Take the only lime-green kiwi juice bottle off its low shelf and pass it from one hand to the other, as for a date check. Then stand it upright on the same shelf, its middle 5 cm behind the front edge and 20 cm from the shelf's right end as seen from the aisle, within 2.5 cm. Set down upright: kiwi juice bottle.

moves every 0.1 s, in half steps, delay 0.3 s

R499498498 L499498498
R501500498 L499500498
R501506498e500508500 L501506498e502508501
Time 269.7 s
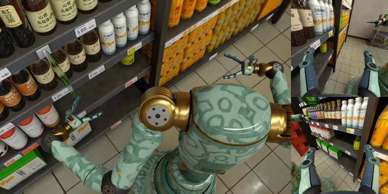C564 R585731393402510514515501599083t500451596i500549597e633729324 L461731350560512579580496440083t500550596i500451597e488719282

R501514498e498516501 L501514498e503518503
R499520498e498524501 L499520498e503524503
R499526498e500530500 L500526500e503530503
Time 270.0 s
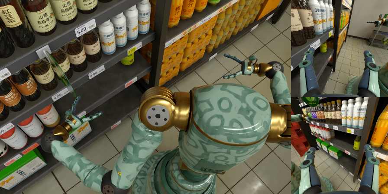C564 R585731393402510514515501599083t500451596i500549597e633729324 L461731351560512579580496440083t500550596i500451597e488719283

R499532498e500536500 L502532499e503536503
R502538499e500540500 L501538498e503540503
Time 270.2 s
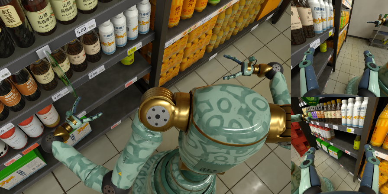C564 R585732393402510514515501599083t500451596i500549597e632731324 L461733350560512579580496440083t500550596i500451597e488721283

R502544499e500542500 L501544498e503542505
R499550498e498544501 L499550498e502544508
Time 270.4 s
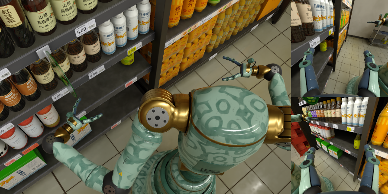C564 R585736393402510514515501599083t500451596i500549597e632734324 L461736351560512579580496440083t500550596i500451597e488724283

R499548498e498544499 L499546498e502542506
R499544498e500544500 L499542498e501542504
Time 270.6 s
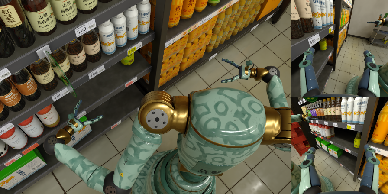C564 R585740393402510514515502599083t500451596i500549597e632738324 L461740351560512579580496440083t500550596i500451597e489728284

R501540498e502544499 L501540498e503542503
R501540498e502544499 L501542498e503542503
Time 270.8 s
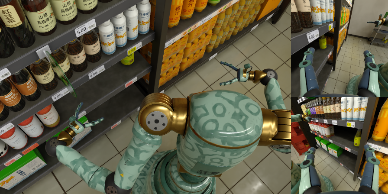C564 R585746393402510514515501599083t500451596i500549597e632743324 L461746350560512579580496440083t500550596i500451597e489733284

R499542498e500544500 L501542498e501542504
R499542498e500544500 L499542498e501542504
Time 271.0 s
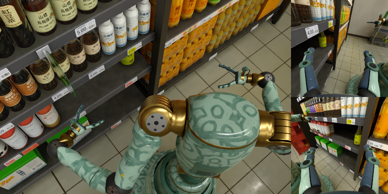C564 R585749393402510514515502599083t500451596i500549597e632748324 L461749350560512579580496440083t500550596i500451597e489737285

R501538498e502542501 L499538498e501540504
R501540498e502542501 L499538498e501540504
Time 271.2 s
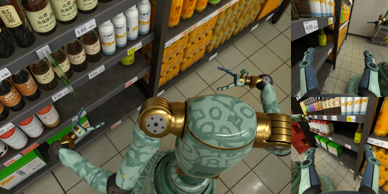C564 R585754393401510514515501599083t500451596i500549597e632753324 L461754350560512579580496440083t500550596i500451597e489742285

R499542498e501542502 L501542498e503540503
R500540500e501542502 L502542499e503540503
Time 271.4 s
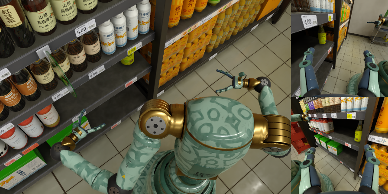C564 R585760393402510514515501599083t500451596i500549597e632758324 L461760350560512579580496440083t500550596i500451597e489747286

R502538499e502542501 L500538500e501540504
R501542498498500501500e502544499 L499540498498500501500e501540504
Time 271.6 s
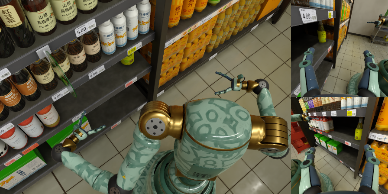C564 R585765393401510514515501599083t500451596i500549597e632762324 L461764350560512579580496440083t500550596i500451597e490751286

R499542498e502544499 L499540498e501540504
R499538498e502542501 L501540498e503540503
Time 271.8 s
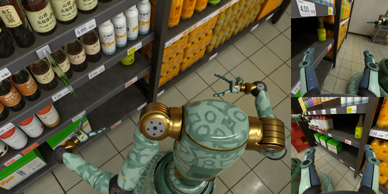C564 R585768393401510514515501599083t500451596i500549597e632767324 L461768350560512579580496440083t500550596i500451597e490755287

R499540498e502542499 L501542498e503540505
R501542498e502542499 L499540498e502540506
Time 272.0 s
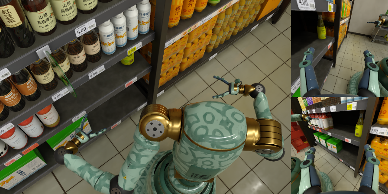C564 R585774393401510514515502599083t500451596i500549597e633772324 L461774351560513579580495440083t500550596i500451597e490760287

R502538499e502542501 L500538500e501538504
R500540500e502542501 L500540500e502540506
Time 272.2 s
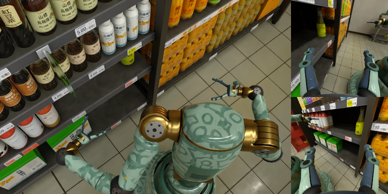C564 R585778393401510514515502599083t500450596i500549597e633776324 L461778350560513579580495440083t500550596i500451597e490764287

R499540498e502542499 L499540498e502540506
R499542498e502542499 L499542498e502538506
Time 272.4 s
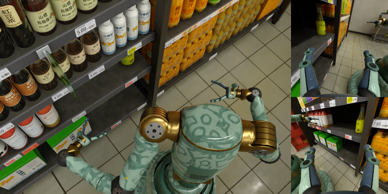C564 R585783393401510514515502599083t500450596i500549597e633781324 L461783350560513579580495440083t500550596i500451597e491768288

R499540498e502542499 L501540498e501538504
R499538498e502542501 L501540498e503538505
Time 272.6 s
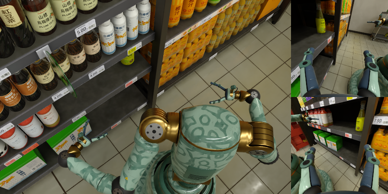C564 R585788393401510514515502599083t500450596i500549597e633786324 L461787351560513579580495440083t500550596i500451597e491773289

R502536499e502542501 L499536498e502538506
R502538499e502542501 L500538500e502538506
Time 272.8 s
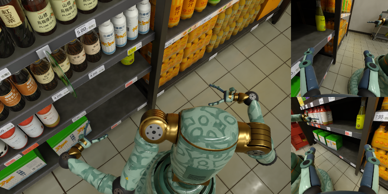C564 R585792393402510514515502599083t500450596i500549597e634790324 L461792350560513579580495440083t500550596i500451597e491777289

R499542498e502542499 L500542500e502540506
R499542498e502542499 L501542498e502538506
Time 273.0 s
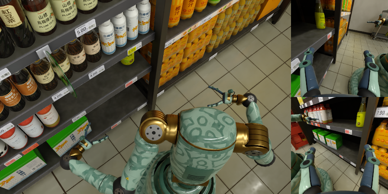C564 R585797393401510514515502599083t500450596i500549597e634795324 L461797350560513579580495440083t500550596i500451597e491781290

R499540498e502542499 L499540498e502538506
R499540498e502542501 L500540500e502540506
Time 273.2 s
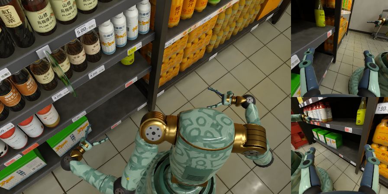C564 R585801393401510514515502599083t500450596i500549597e634799324 L461801350560513579580495440083t500550596i500451597e491785290

R501540498e502542501 L500542500e502540508
R502540499e502540501 L501540498e502538508
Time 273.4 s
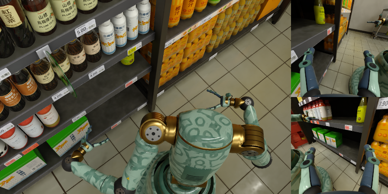C564 R585806393401510514515502599083t500450596i500549597e634804324 L461806350560513579580495440083t500550596i500451597e492790291

R500538500e502538501 L501538498e502536506
R499536498e504538501 L499536498e502536506
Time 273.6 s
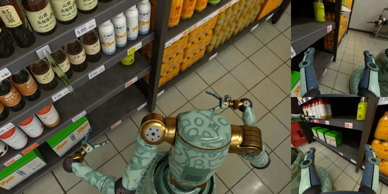C564 R585810393401510514515502599083t500450596i500549597e635808324 L461810351560513579580495440083t500550596i500451597e492794291

R499534498502500499500e504538501 L500534500502500499500e502538506
R500530500e504538501 L500532500e502536506
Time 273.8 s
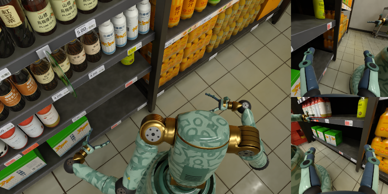C564 R585815393401510514515502599083t500450596i500549597e635813324 L461815350560513579580495440083t500550596i500451597e492798292

R500524500e507536502 L499526498e503532503
R501516498e504524501 L499518498e502524501
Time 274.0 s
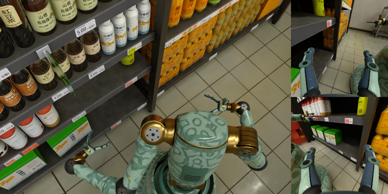C564 R585819393401510514515502599083t500450596i500549597e635817324 L461819350560513579580495440083t500550596i500451597e492802293

R501510498e502512499 L501510498e502514501
Re500504500
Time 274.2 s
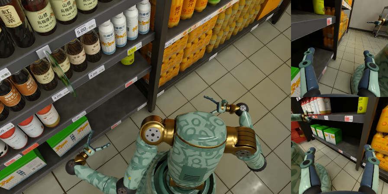C564 R585822393402510514515502599083t500450596i500549597e636821324 L461822351560512579580495440083t500550596i500451597e493806293

L500502500
hold
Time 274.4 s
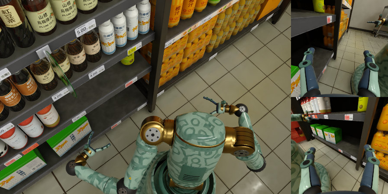C564 R585824393402510514515502599083t500450596i500549597e637824325 L461825350560512579580495440083t500550596i500451597e493809294

hold
hold
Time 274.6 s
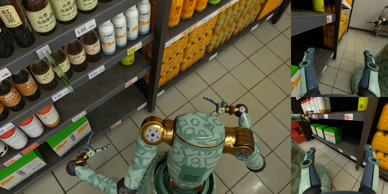C564 R585825393401510514515501599083t500450596i500549597e637825324 L461825350560512579580495440083t500550596i500451597e493809294

L503482518498502499500
L505464542495502497500
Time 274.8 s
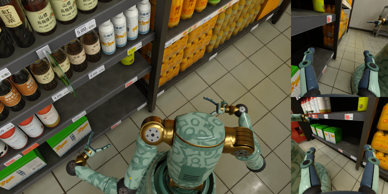C564 R585825393401510514515502599083t500450596i500549597e637825324 L461825350560512579580495440083t500550596i500451597e493809294

L506450562493502496500
L506442577491502496500
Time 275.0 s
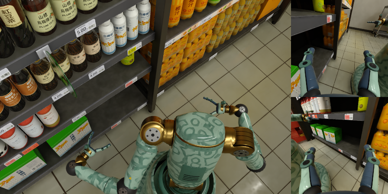C564 R585825393401510514515502599083t500450596i500549597e637825324 L461825351560512579580495440083t500550596i500451597e493809294

L508440585489502497500
L509442589490502494500
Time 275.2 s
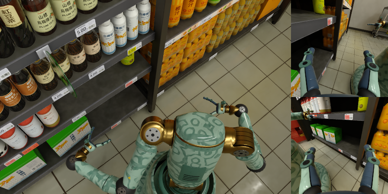C564 R585825393401510514515502599083t500450596i500549597e637825324 L462820357561513578579493440083t500550596i500451597e492809294

L511448590493500496500
L512454592493498498500
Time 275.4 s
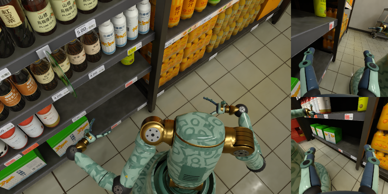C564 R585825393401510514515502599083t500450596i500549597e637825324 L462814366562516577579489439083t500550596i500451597e488808296

R499498498 L515462595496494499500
L520472598500492500500
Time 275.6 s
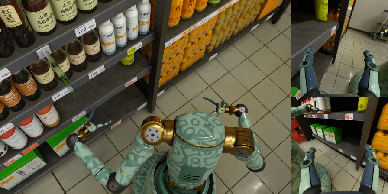C564 R585825393402510514515502599083t500450596i500549597e637825324 L463808376563517576578485439083t500550596i500451597e483807299

L524482599504490501500e464500551
L528490598507486502500e468500552
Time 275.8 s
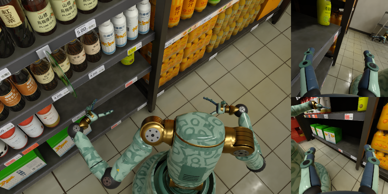C564 R585825393402510514515502599083t500450596i500549597e637825324 L465803386562519576578483440083t500550596i500451597e477806303

L532498597511482503500e478506551
L538506596514480505500
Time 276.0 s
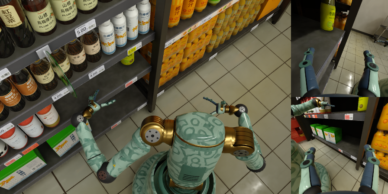C564 R585825393402510514515502599083t500450596i500549597e637825324 L467801397560518578580484442083t500550596i500451597e473806308

L543512592519478508500
L546514587521476509500
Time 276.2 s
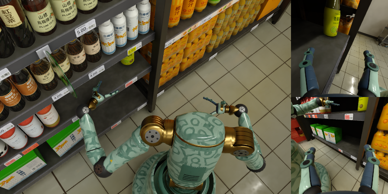C564 R585825393402510514515502599083t500450596i500549597e637825324 L470800408555517582583486447083t500550596i500451597e469806314

L541510570519480508500
L532506550514484505500
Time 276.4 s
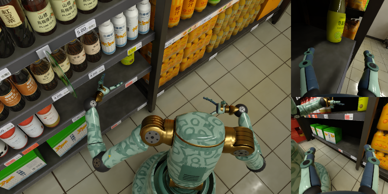C564 R585825393402510514515502599083t500450596i500549597e637824324 L474801419548513587587490453083t500550596i500451597e467807320

L519504524509490502500
L508500506
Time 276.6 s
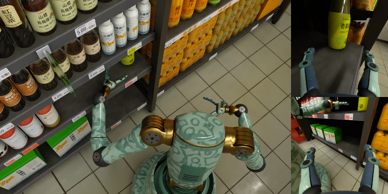C564 R585825393402510514515502599083t500450596i500549597e637825324 L479803428540507591591497460083t500550596i500451597e467809326

hold
hold
